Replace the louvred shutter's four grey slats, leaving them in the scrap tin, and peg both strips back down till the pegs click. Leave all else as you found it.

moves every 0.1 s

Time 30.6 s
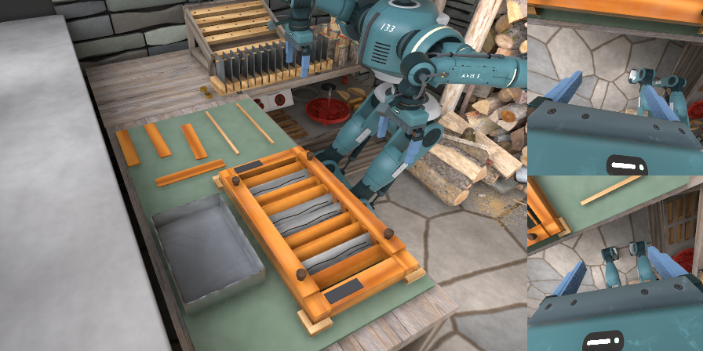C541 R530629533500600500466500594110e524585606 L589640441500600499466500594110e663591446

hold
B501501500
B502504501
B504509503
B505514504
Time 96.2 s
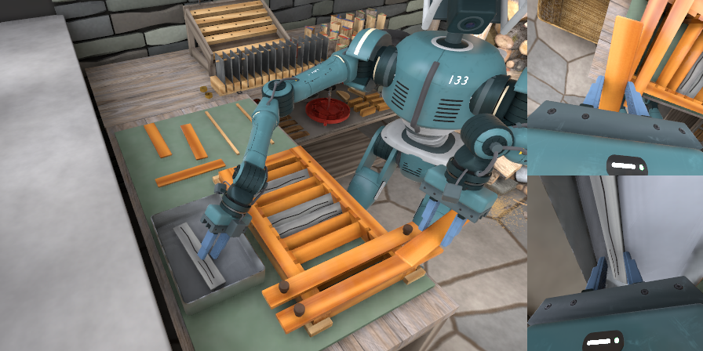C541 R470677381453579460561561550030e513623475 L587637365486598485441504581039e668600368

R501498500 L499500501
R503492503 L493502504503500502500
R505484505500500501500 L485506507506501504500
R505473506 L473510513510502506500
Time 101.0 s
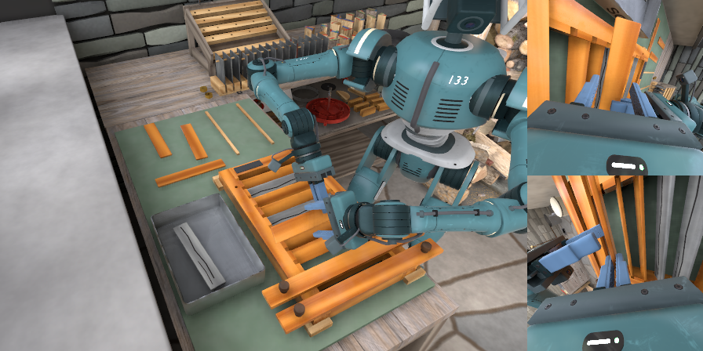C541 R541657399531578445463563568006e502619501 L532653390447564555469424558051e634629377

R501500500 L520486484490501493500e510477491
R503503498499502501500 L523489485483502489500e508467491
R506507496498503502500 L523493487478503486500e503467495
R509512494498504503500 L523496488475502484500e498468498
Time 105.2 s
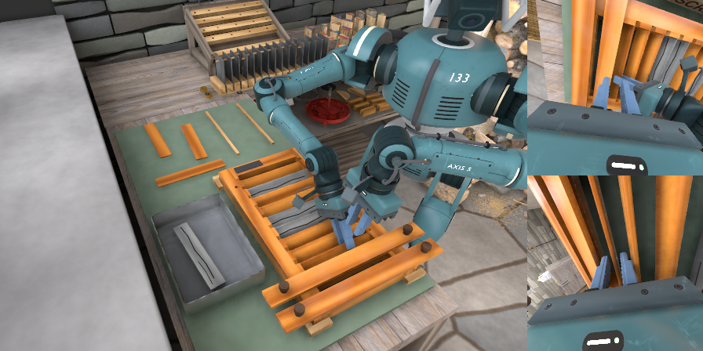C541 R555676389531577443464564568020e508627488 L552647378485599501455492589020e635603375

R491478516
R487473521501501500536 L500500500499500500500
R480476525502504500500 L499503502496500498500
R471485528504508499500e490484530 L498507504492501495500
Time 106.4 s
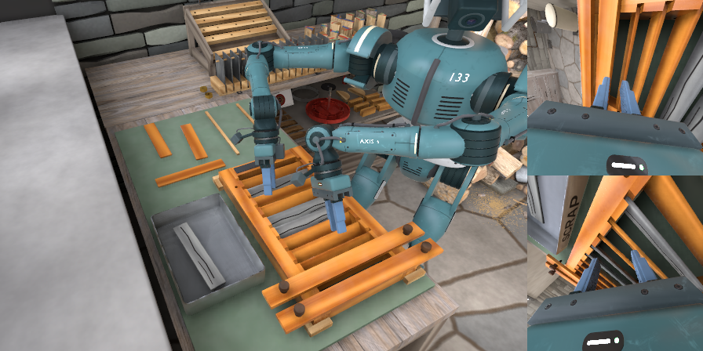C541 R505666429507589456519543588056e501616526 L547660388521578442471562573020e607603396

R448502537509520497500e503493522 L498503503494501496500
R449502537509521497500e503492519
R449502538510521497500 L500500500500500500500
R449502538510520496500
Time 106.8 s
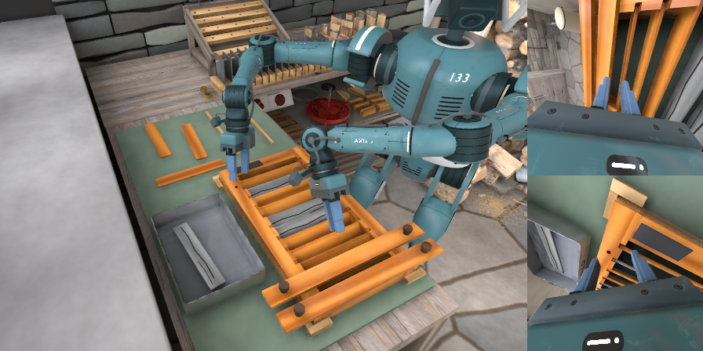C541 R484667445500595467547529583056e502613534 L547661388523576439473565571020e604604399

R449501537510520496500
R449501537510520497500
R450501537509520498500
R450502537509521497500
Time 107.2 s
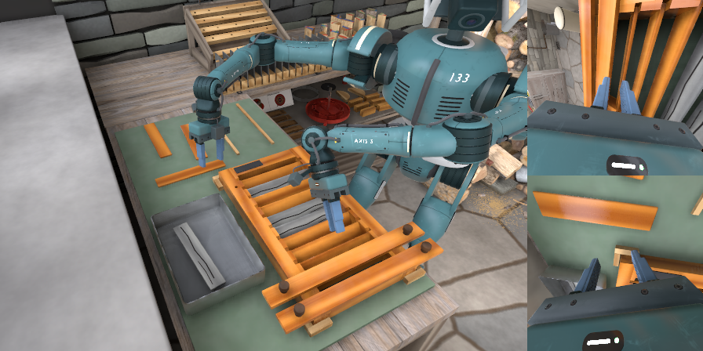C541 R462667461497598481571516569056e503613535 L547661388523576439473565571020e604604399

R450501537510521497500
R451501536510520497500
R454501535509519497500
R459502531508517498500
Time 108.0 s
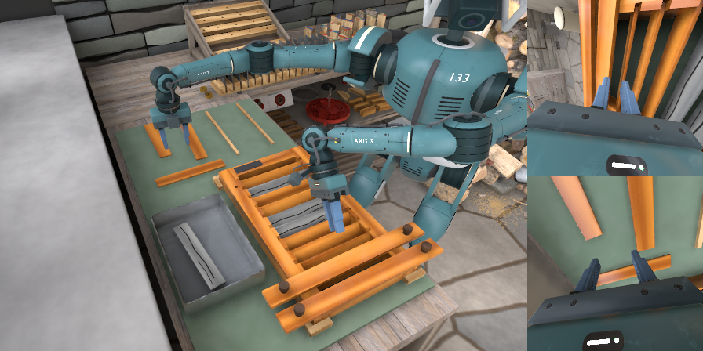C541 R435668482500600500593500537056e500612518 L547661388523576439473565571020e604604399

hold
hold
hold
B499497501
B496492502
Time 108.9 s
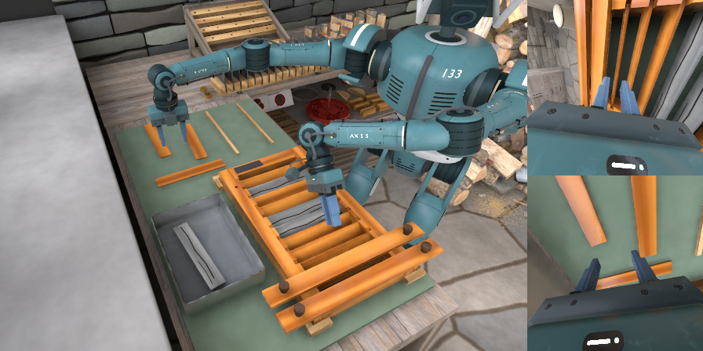C541 R432668485499600501592500539056e496612524 L545661394523576440472565571020e602604406

B485468510
B483466511
B483464511
B482463512
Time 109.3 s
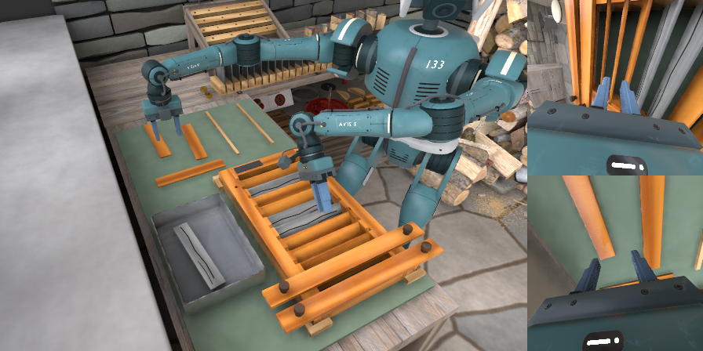C541 R425668494500600500591500542056e489612533 L542661406525576440470565570020e598604420

B482462512
B482462512
B482463512
B483465511
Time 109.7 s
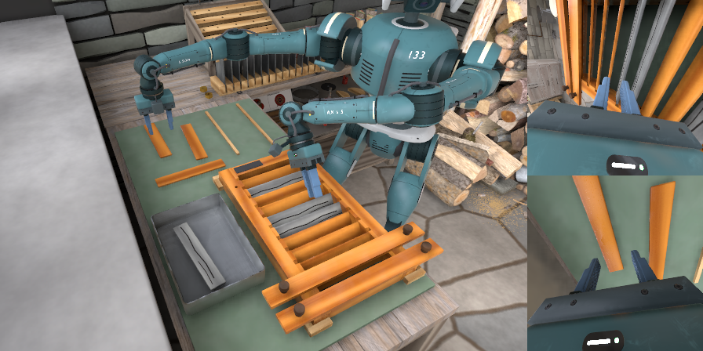C541 R417668502500600500589500545056e480612544 L537661419528576441467565569020e593604434

B485468510
B486471509
B488475508
B490480507
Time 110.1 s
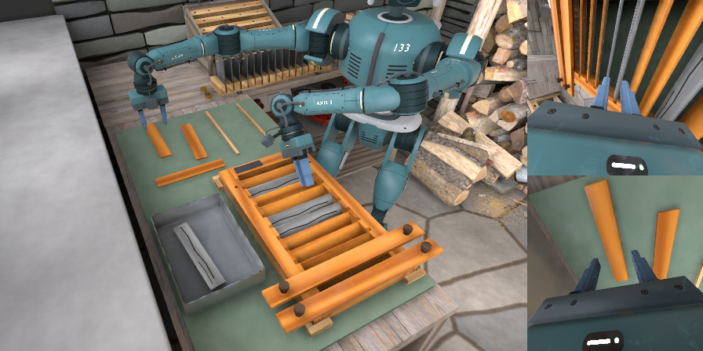C541 R411668509500600500588500547056e472612553 L533661429529576442466565568020e589604446

B493485505
B495491503
hold
hold
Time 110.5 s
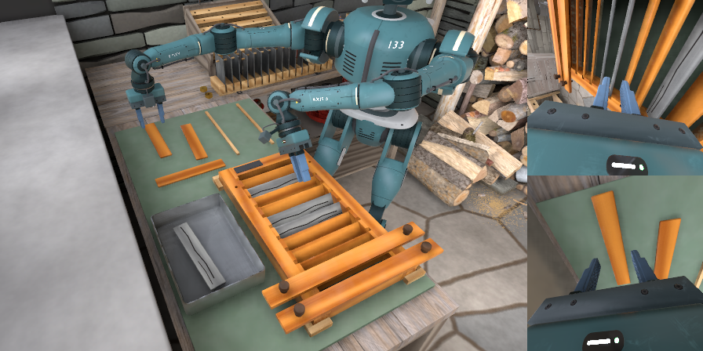C541 R409668511500600500588500548056e470612556 L531661432530576442465565567020e587604450

hold
hold
hold
R499506501 L502505497
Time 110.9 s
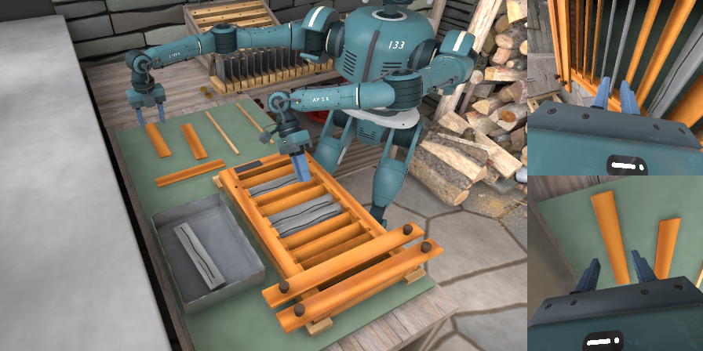C541 R409668511500600500588500548056e470612555 L532661432530576442465565567020e587604450

R499514502 L504511492
R498522503 L505518488500499500500
R497525504 L506521487
R498524503 L507520486
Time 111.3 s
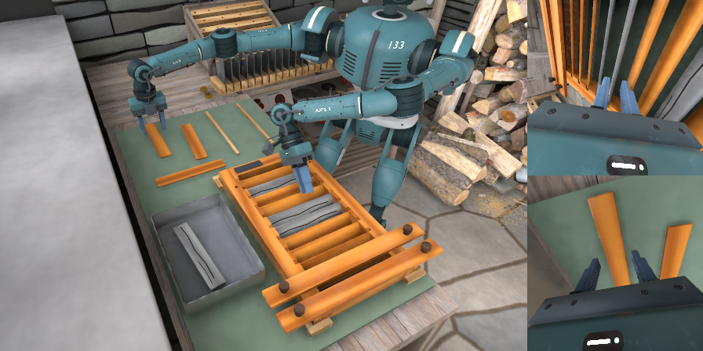C541 R408677513500600501588500548056e470615555 L534668427530576442464565567020e589608448

R499520501499501500500 L507518487
R500516500 L506515489
R500513501500500500500 L505512491
R500508500 L503507495
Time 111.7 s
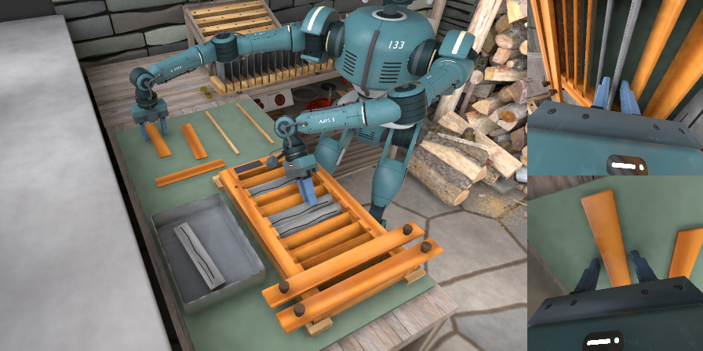C541 R408683513500600500588500548056e470619554 L536674422530576442464565567020e591611446

R500503500
hold
R500503500500500500460 L499500500500500500480
R500503500500500500460
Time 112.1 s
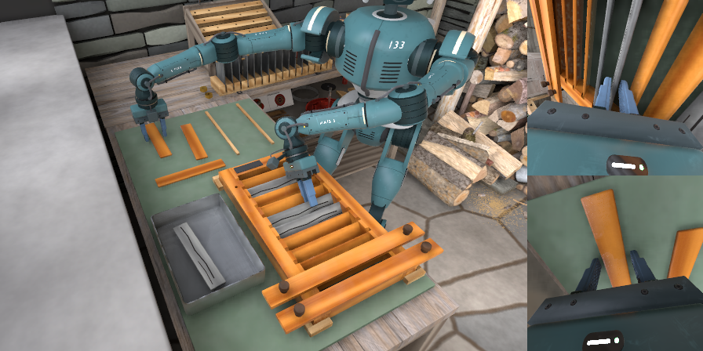C541 R408683513500600500588500548048e470619554 L536675422530576442464565567011e591612446

R500503500500500500460
R499503500500500500460
R499503500500500500490
R499503500500500500490
R499502500500500500490 L499499501
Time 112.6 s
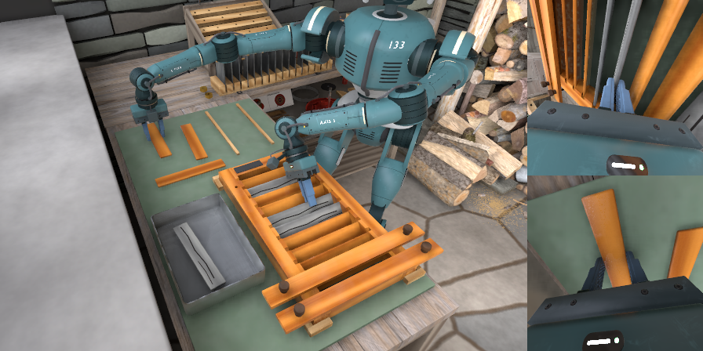C541 R408683513500600500588500548039e470619554 L536674423530576442464565567006e591612446

R500498500 L497495504
R500492500 L495489508
R500482500 L493483513
R500476500 L492478516
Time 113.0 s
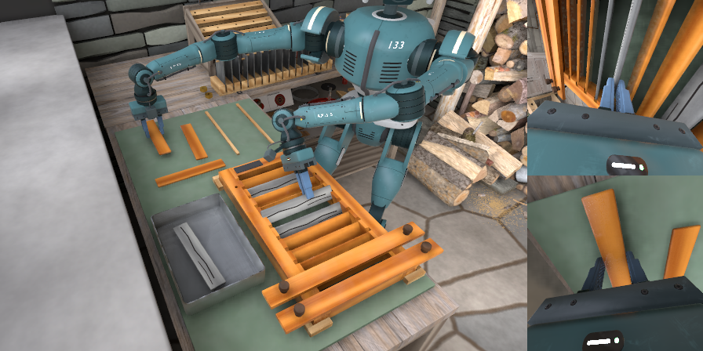C541 R408678513500600500588500548039e470617555 L534669426530576442464565567006e590610447

R500474501 L491476517e491486509
R500475501 L491477517e491486510
R500479500 L492481514
R500484500 L494486511
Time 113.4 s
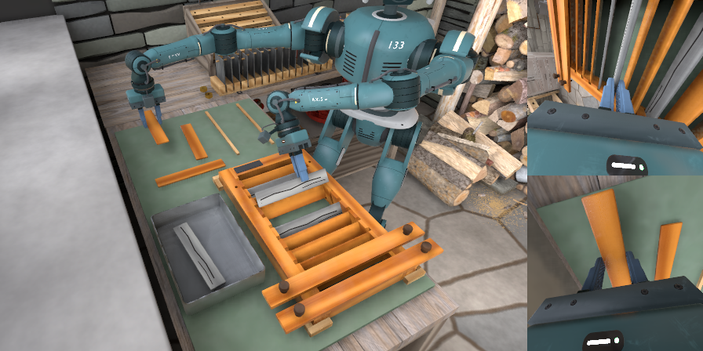C541 R408669513500600500588500547039e470613556 L531660433530576442464565567006e587605451

R500492500 L497493505
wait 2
L500500500
hold
R504499497498498500500 L501500496500501500500
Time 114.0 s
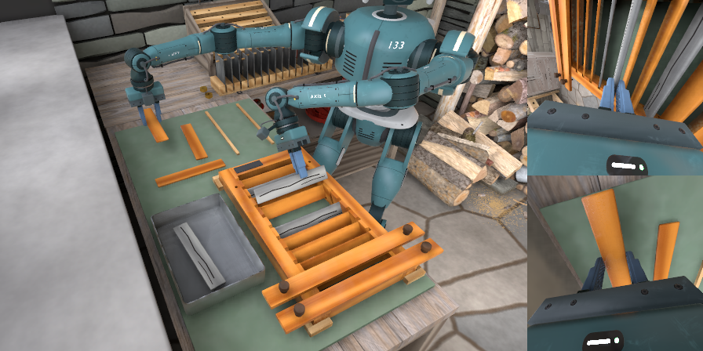C541 R408667513500600500588500547039e470612556 L530659434530576442464565567006e586604451

R510498493496495500500 L504499489500503500500
R519496487492491500500 L508499476501507500500
R529494480488486500500 L511499463502511500500
R536492475485483500500 L515499452502514500500
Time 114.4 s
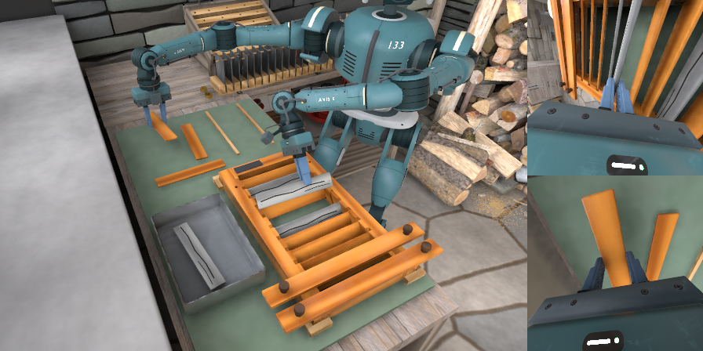C541 R416666508500599489581506558039e469613566 L533659425525577441471564571006e592602445

R539491474485481500500 L516499446502516500500e537491473
R540491473484481500500 L517499445502517501500e538490475
R541491473483481500500 L516498449502516501500e536493479
R542491473483481500500 L513499458501513500500e530500484
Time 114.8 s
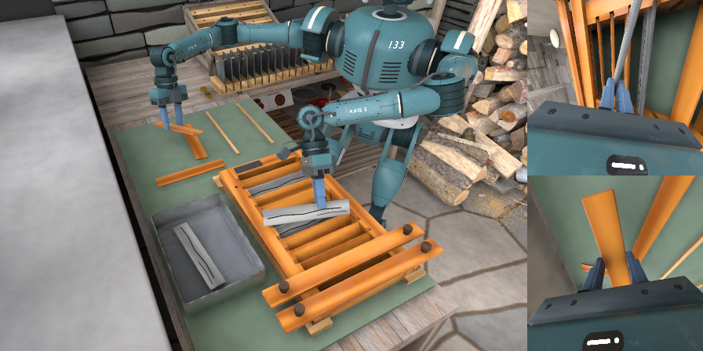C541 R433663496505595468563522575039e470614577 L540658403510579439488562578006e607599435

R541490473484481500500 L508499471501509500500e520502490
R541491473484481500500 L505500483500505500500e511500495
R541491474484481500500 L502500493500502500500
R542490474484481500500
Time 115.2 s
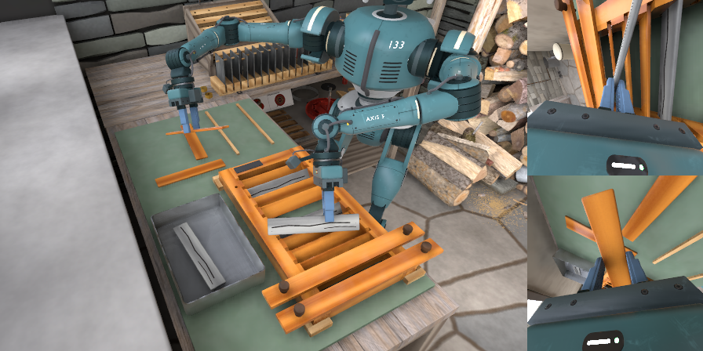C541 R450659485516585450541540582039e471614581 L542658394505579439495561579006e613600432

R542490475484481500500
R542490475483481501500
R542490475483481501500
R542490476484481500500e498503491
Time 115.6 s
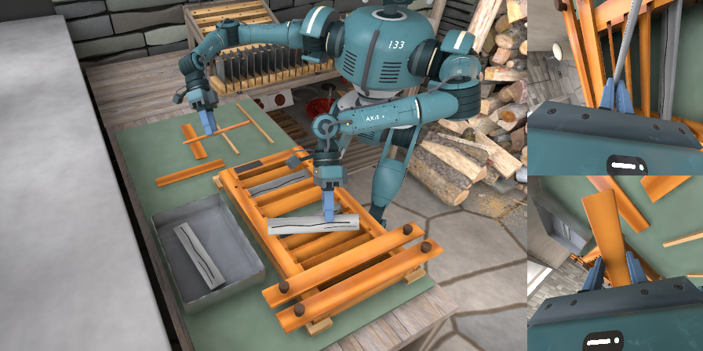C541 R468655474531572438518560578039e471617581 L542658394505579439495561579006e613599432

R542490476485481500500
R543490476484481500500
R543490477484481500500
R542490478484481500500
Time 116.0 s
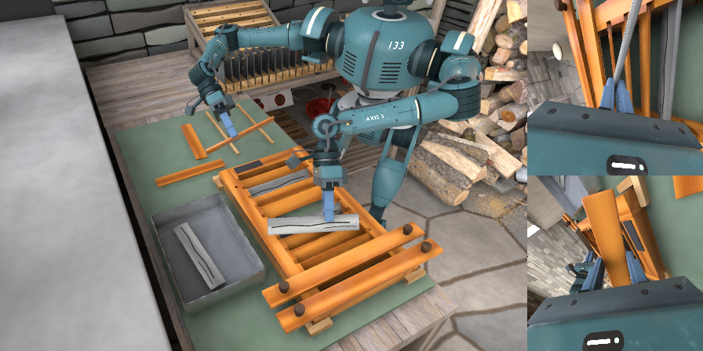C541 R486650464549557434498576565039e471620574 L542658394505579439495561579006e613600432

R543490478484481500500
R542490478484482500500
R542490478484482501500
R541490479484482501500
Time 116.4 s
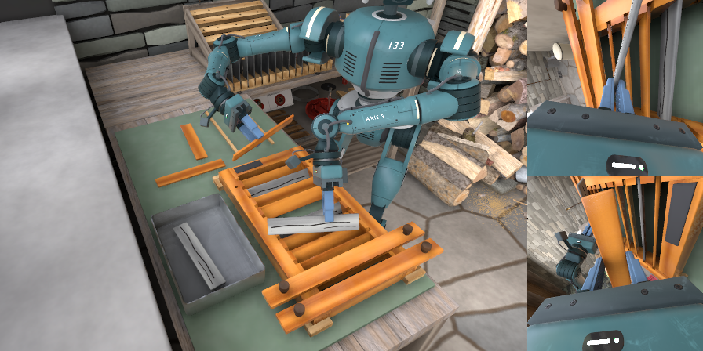C541 R503646455566543438482589543039e471626564 L542658394505579439495561579006e613600432

R542490479484481500500e505513466
R535492483487484500500e506511469
R526494487490488500500e506509476
R515497493494493500500
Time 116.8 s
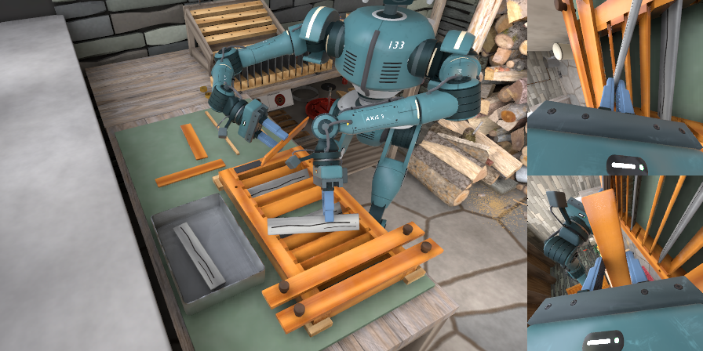C541 R518643448579532448475595520039e473631551 L542658394505579439495561579006e613600432

R506498497
hold
hold
B500501499
B501502492
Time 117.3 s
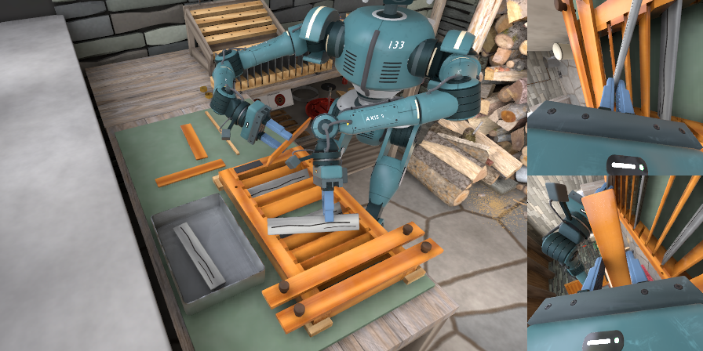C541 R520642447580531449474595517039e474632549 L542658394505579439495561579006e613600432

B502506480
B503510465
B505514451
B506517439
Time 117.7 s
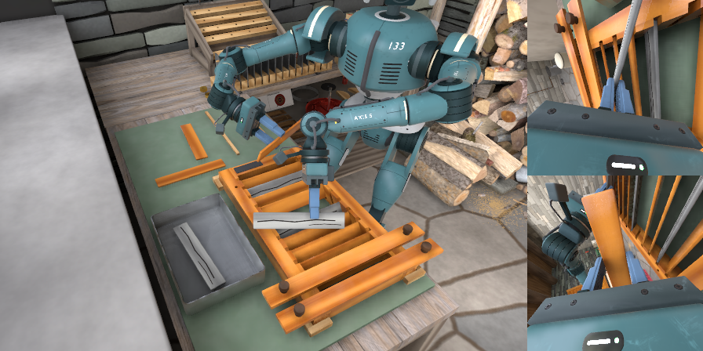C541 R514642452575531442476595519039e477632558 L531658397500579439502561579006e605600429

L500500500 B507519431
B507520426
B508520424
B508520425
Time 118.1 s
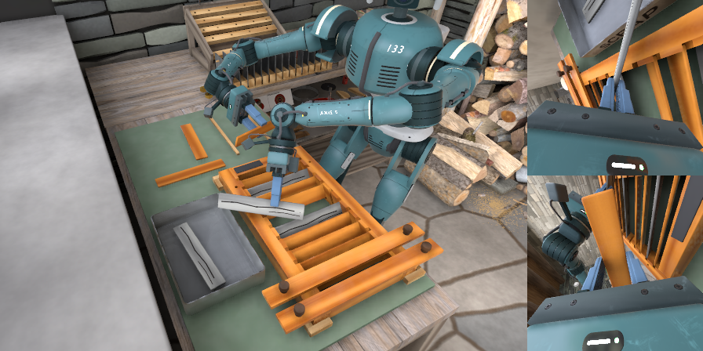C541 R501642465561531427480595524039e488632577 L507658408487579440519561577006e586599424

B507519431
B506517438
B505514449
B503511461
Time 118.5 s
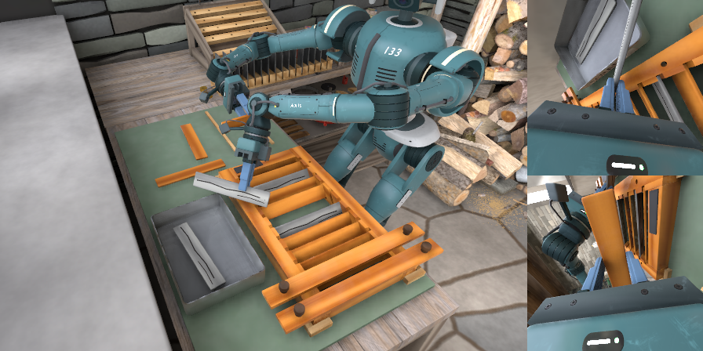C541 R493642479547531417485595527039e500632591 L489658422476579444533561572006e568599422

B502507476
hold
hold
hold
